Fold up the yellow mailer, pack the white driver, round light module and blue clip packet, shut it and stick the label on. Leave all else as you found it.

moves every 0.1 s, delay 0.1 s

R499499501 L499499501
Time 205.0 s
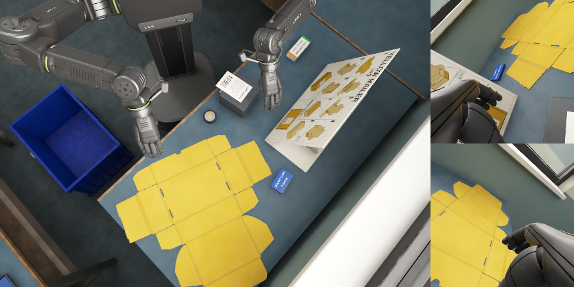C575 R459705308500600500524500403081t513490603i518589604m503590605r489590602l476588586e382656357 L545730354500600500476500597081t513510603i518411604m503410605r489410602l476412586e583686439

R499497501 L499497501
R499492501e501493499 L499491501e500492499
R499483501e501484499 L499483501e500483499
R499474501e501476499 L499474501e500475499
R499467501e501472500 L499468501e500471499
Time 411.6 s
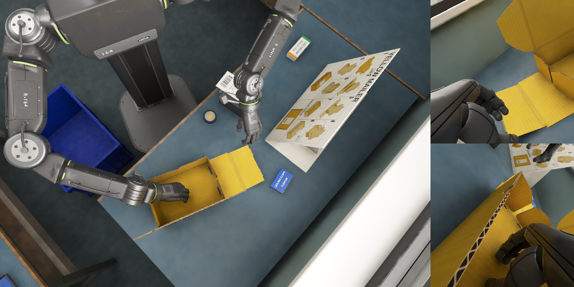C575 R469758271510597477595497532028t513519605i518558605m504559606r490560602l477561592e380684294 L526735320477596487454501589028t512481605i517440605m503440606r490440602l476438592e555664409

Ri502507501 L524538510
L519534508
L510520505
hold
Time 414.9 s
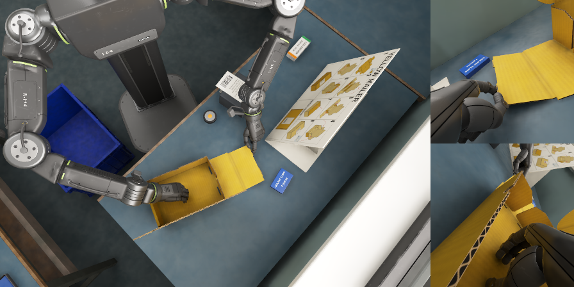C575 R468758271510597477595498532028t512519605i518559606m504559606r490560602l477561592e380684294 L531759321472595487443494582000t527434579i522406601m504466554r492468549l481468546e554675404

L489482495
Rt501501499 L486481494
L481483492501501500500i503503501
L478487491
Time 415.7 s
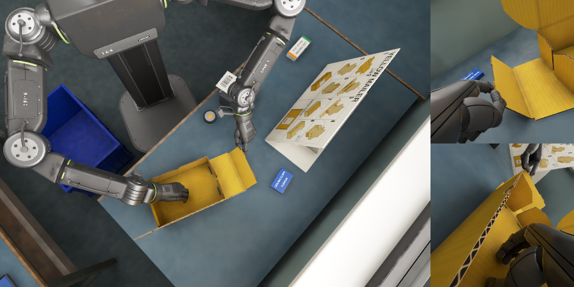C575 R468758271510597477595498532027t513519604i517559606m504559606r490560602l477561592e380684295 L521750317472595486442495582000t527431573i522407601m504466554r492468549l481468546e554673401

L482530492i505504502
L484532492t500506515e493515477
L485530492t500507519i507505502e494510478
R501503495501500500500 L502502496501500500500t500512524i508508504e500499500
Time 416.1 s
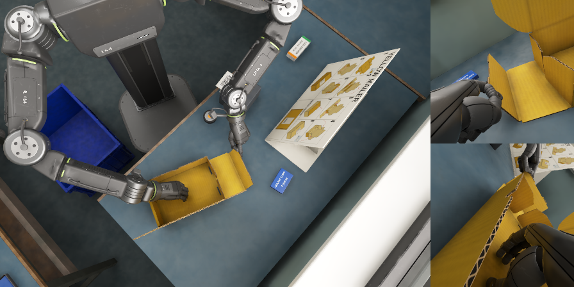C575 R468758272510597476595498532029t512519604i517562606m504559606r490560602l477561592e380684295 L517752315474595481442500581000t527427561i519402599m504466554r492468549l481468546e553677397

Ri502505500 Lt500514527i509510504
Ri502504500 Lt499515528i509511504
Ri501502500 Lt498515524i508509503
Ri500502500 Lt498515524i508507502
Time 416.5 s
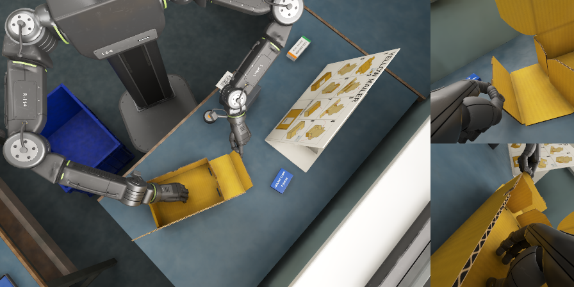C575 R468758271511597478595497532030t512519604i519563606m504559606r490560602l477561592e379684295 L518751314475594479440502580000t528429567i522408602m504466554r492468549l481468546e553677398

Ri499502500 Lt497516525i509506502
Ri499501500 L497506501t496518526
R499505500i499501500 L498503501t496519527i509506501
Ri499500501 L500501502502504500500t495520527i510506501
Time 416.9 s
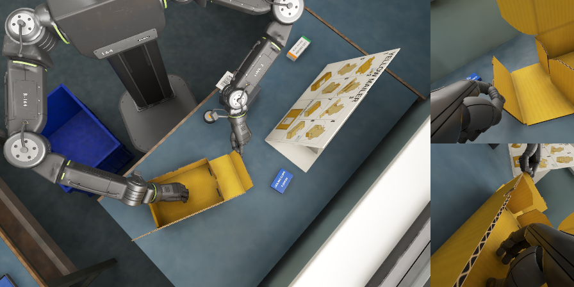C575 R468758271511597477595497532029t512519604i519563605m504559606r490560602l477561592e380684295 L519751314474594479440501580000t528429569i523409603m504466554r492468549l481468546e553676398

R499506499i499500501 L503503502501510498500i509506501
Ri499500501 L506506501499517496500t494522525
Ri500500501 L508509500498521495500t494523524i508504500
L509511499497523494500t493524523i508502500
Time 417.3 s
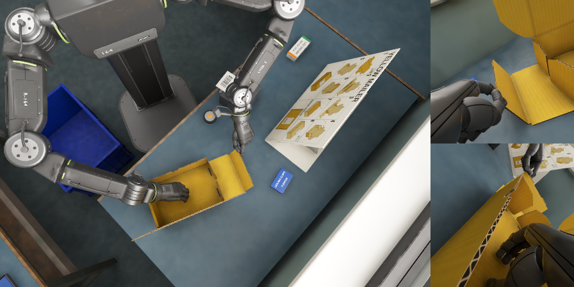C575 R469758271511597477595497532029t512519604i517561605m504559606r490560602l477561592e380685295 L521749315475595480449504586000t529431575i524414604m504466554r492468549l481468546e554675401

Rt501500500 L509512498497523494500t493525523
Ri501500500 L509513497498523494500i508498499
L508513496498523494500t492522520i509496498
L510507494497522493500t500501500i503497498
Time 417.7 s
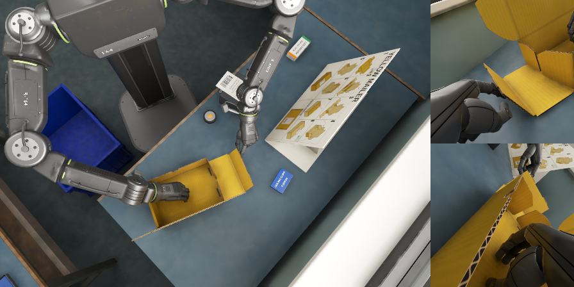C575 R469758271511597478595496532028t513519604i518560606m504559606r490560602l477561592e380685295 L524752315476596482472511595000t524449595i530415604m504466554r492468549l481468546e554674403

L511502496496522493500t505487488i501496498
Ri499500500 L511502496495521493500t505486487i500495498
L511502495495521494500t503489490i499494498
Rt500499501 L511502494495521494500t501493493i498494498
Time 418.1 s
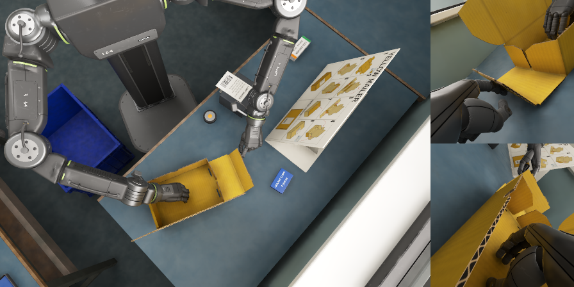C575 R469758271511597478595496532028t512520604i518560605m504559606r490560602l477561592e380685295 L528754313479596483498517599000t527440586i531411602m504466554r492468549l481468546e554671401

L511501493496521494500t500495495i498495498
Ri500499501 L511501493496521494500i498496499
L511501492496521494500t500499498i498498499
Ri500499500e501503501 L510501491495521494500i497499500e496502484
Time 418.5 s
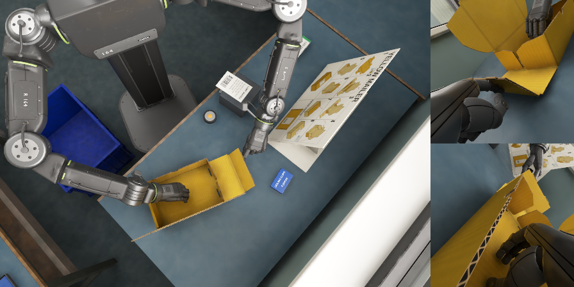C575 R469758271511597477595497532028t512520605i517560606m504559606r490560602l477561592e380684295 L532754311481597482524522595000t527434580i528406601m504466554r492468549l481468546e553667395

R497506499 L509501491495521493500i498500500e496507485
L507503491496518494500i498499500e496511488
Rt501498500 L499510492497512496500i498500500e496515490
L491517493i498501500e496520492
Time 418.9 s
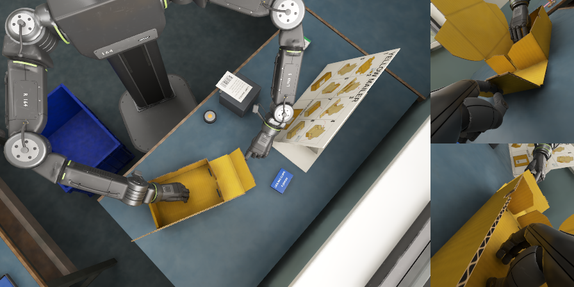C575 R469758271511597477595497532028t512520605i517560605m504559606r490560602l477561592e380684295 L536755308484597481546524585000t527434579i525406601m504466554r492468549l481468546e552668390

L485522494
L486521495i499501501
Rt502498500i501499500 L490515497i500501501
Li501500500
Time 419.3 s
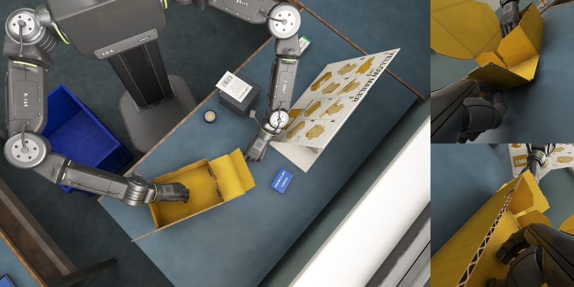C575 R469758271511597477595497532028t512519604i517560605m504559606r490560602l477561592e380684295 L532762306484597481549525584000t527434579i523408602m504466554r492468549l481468546e550675387

hold
hold
Rt501498501 L495504499
L492507498i501499500
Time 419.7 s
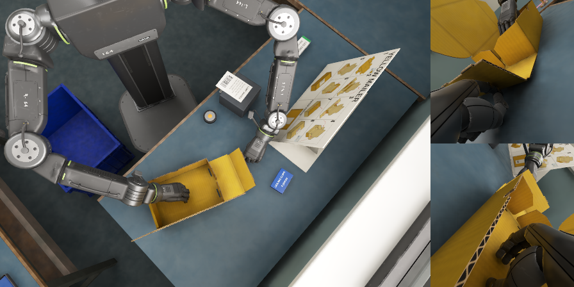C575 R469758271511597477595497532028t513519604i518560605m504559606r490560602l477561592e380684295 L531763306484597480549525584000t527434579i523409602m504466554r492468549l481468546e550677387

L491505497i502499500
L492499497i502498500
Ri500499501 L492494496i503498499
L491489496
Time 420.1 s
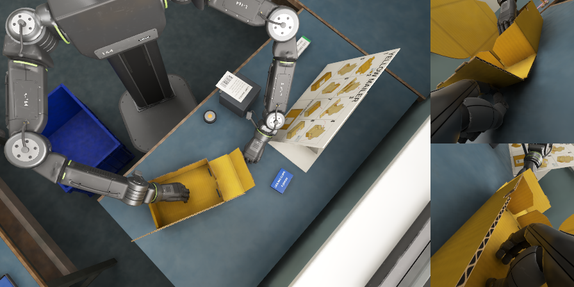C575 R469758271510597477595497532028t512519605i518559605m504559606r490560602l477561592e380684295 L530764305484597480548526584000t527434579i522409603m504466554r492468549l481468546e550678386

L490484496i504497499
L489481495501501499500i504496498
Rt502500500 L488479493501504499500i504495498
Rt502501500i500502500 L487478490502506499500i503496498
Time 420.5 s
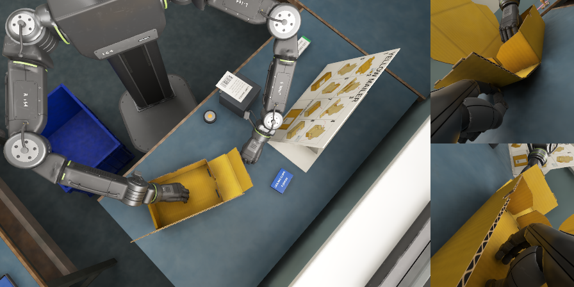C575 R469758271511597477595497532029t512517605i518557606m504559606r490560602l477561592e380684295 L527759304484597480549525584000t527434579i524410603m504466554r492468549l481468546e550674386

Ri500503500 L488478488502509499500i502495498
L487478487503510499500
Rt503501500i500503500 L487479486502511499500e492484480
Rt503501500 L486478485502511499500i500497498e492488482
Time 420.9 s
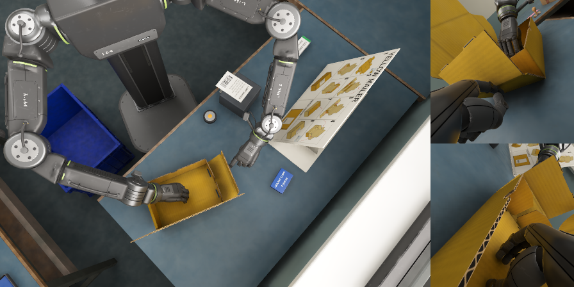C575 R468758271510597477595497532028t512518605i517558605m504559606r490560602l477561592e380684295 L523752300483597484557523579000t527434579i526407602m504466554r492468549l481468546e549667381

L484478484502511499500i499497498e491490482
Rt503501500 L482478483502511499500e491494482
Ri501503501 L477480481502511500500i499497499e489497480
Rt503502500 L474483480502511500500e488501479
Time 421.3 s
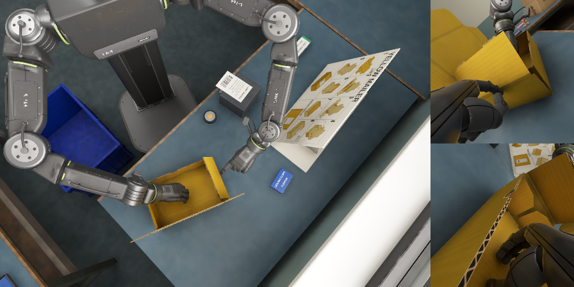C575 R468758271510597477595498532028t512518604i517559605m504559606r490560602l477561592e380684294 L518744295482598488567520571000t527434579i525407601m504466554r492468549l481468546e546663375

L474488481502511500500e486503477
L477491482502511500500e485505476
Rt503502500 L477494483502511500500i501494498
Rt504504500i500505501 L478495483502511501500
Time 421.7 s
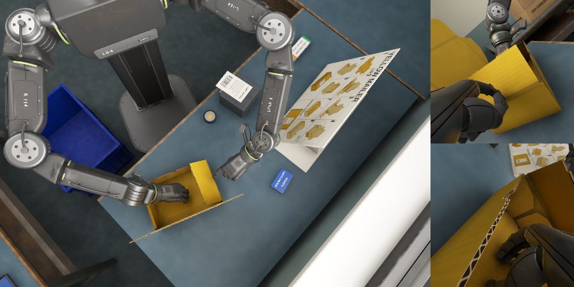C575 R469758271510597477595498532030t512516605i518557605m504559606r490560602l477561592e380684294 L511740289481598493576519563000t527434579i522420605m504466554r492468549l481468546e542663368

Rt504506500i500507502 L477496485i503485497
Rt504507500 L479500489501504500500i503484496
L486501494i502489496
Rt504505500i501507501 Li502492496
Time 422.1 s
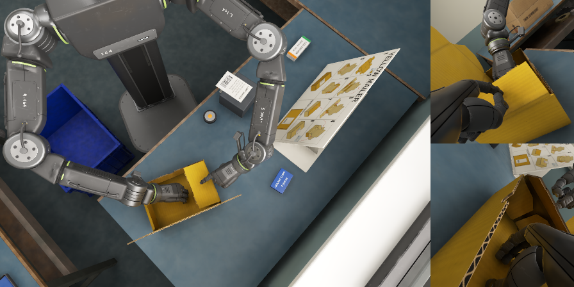C575 R468758270511597477595497532028t512518605i517558606m504559606r490560602l477561592e380684295 L503739284480598497581519556000t527434579i524406602m504466554r492468549l481468546e537665362

hold
L500500500i500499499
Rt504505499 Li500501500
Li499502501
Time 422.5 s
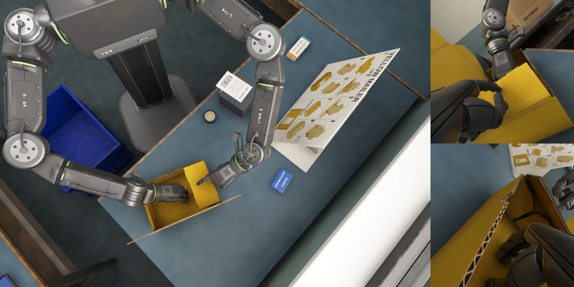C575 R468758270510597477595497532028t512519605i518559605m504559606r490560602l477561592e380684295 L502739284480598496581518556000t527434579i526401599m504466554r492468549l481468546e536665361

Li499503501
Li499503502
Ri500507501 L502501501i499504502
Li499504502
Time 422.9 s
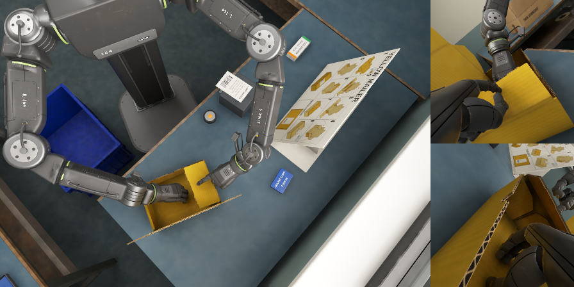C575 R468758270511597477595497532026t513520604i518559605m504559606r490560602l477561592e380684295 L502739284480598496581518556000t527434579i525402599m504466554r492468549l481468546e536665361

Rt503503500i501508501 L502501502i499502501
Li499503501
Rt503502500 Li499503502
Rt503502499 Li499504502
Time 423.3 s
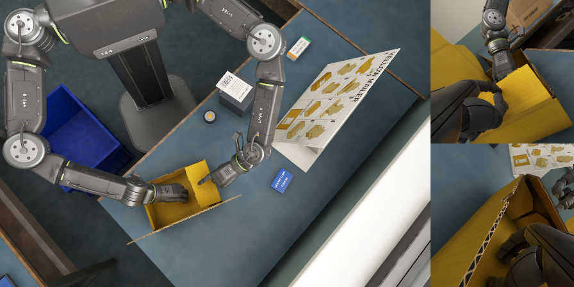C575 R468758270511597477595497532026t513520605i518559605m504559606r490560602l477561592e380684295 L503739284480598496581519556000t527434579i525404600m504466554r492468549l481468546e536665361

Rt503501499 Li499505502
hold
Ri501509501 Li500505502
Rt502500500
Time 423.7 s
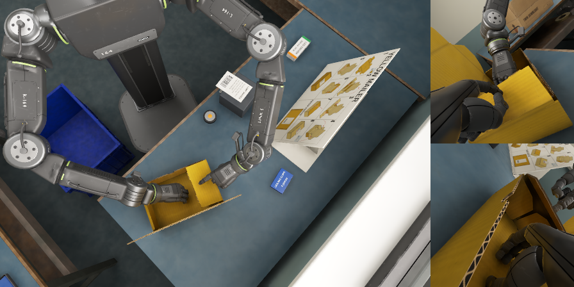C575 R468758270511597477595497532026t514521604i518558605m504559606r490560602l477561592e380684295 L503739284480598496580519556000t527434579i524407602m504466554r492468549l481468546e536665361

Ri501510501 Li500504502
hold
Rt501499501 Li500503501
Li500502500
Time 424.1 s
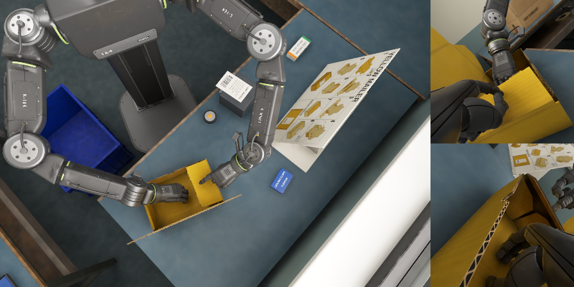C575 R468758270511597477595497532026t514521604i518559605m504559606r490560602l477561592e380684295 L503739284480598496580519556000t527434579i524408603m504466554r492468549l481468546e536665361

Rt501498501i501510501
Li500499499
Rt501498501 L500501500t500502503i500499500m500500501
Ri500507501 Lt499515515i498500501m500502511r500501503l501501501
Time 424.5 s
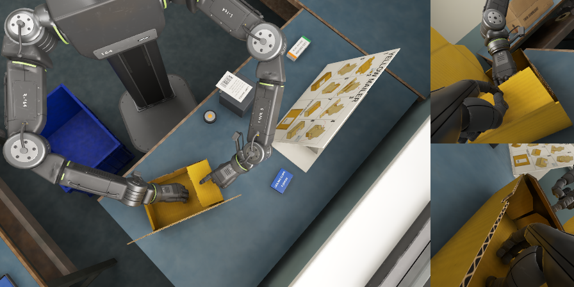C575 R468758271511597477595497532028t514520604i518562605m504559606r490560602l477561592e380684295 L503739284480598496580519556000t527434579i524408602m504466554r492468549l481468546e536665361

Rt500497501i500506501 Lt494539525i496502502m500489536r500502523l502505511
Ri500504501 Lt490560523i496504502m499461548r498475550l500493535
Lt488560511i496504502m499450538r497448549l496463544
Ri501503501 Lt490543500m499458517r498446530l493444529
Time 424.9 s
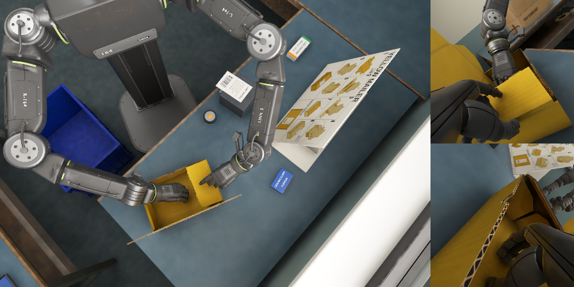C575 R468758271511597477595497532029t513520605i517563606m504559606r490560602l477561592e380684295 L503739285480598496581519556038t521478606i521408603m504448598r491463587l481471570e536665361

Rt501497501i501502501 Li497502501m499471503r500465506l496450506
Lm500478499r501482498l498477496
Ri501502500 Lt499504499m500482498r500490498l500491496
Rt500497500i501502500 Lm500488498l500495497
